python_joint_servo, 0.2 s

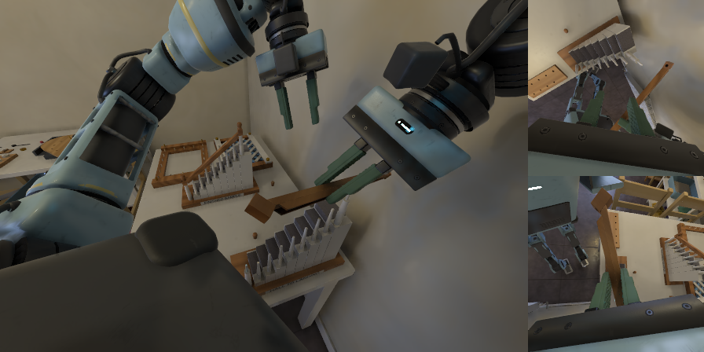R joints 154 5 -109 85 -14 67 73, 359 121 441, -39 44 -81, 28 89 36, 17. L joints 138 52 -79 94 -53 103 -103, 446 237 486, -5 -38 -92, 38 -86 33, 40. Torso joints 434. Base. Head 44 38. Camera 161 60 608, 57 55 -62, 69 -72 0
right.servo_j([2.695, 0.087, -1.900, 1.484, -0.240, 1.168, 1.267])
right.gripper.move(0.017)
left.servo_j([2.415, 0.901, -1.370, 1.636, -0.933, 1.801, -1.798])
left.gripper.move(0.040)
torso.move(0.434)
base.move(0.000, 0.000, 0.000)
head.move(0.766, 0.664)

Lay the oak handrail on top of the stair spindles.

right.servo_j([2.691, 0.042, -1.912, 1.380, -0.112, 1.189, 1.469])
right.gripper.move(0.000)
left.servo_j([2.364, 1.007, -1.315, 1.565, -0.749, 1.774, -1.934])
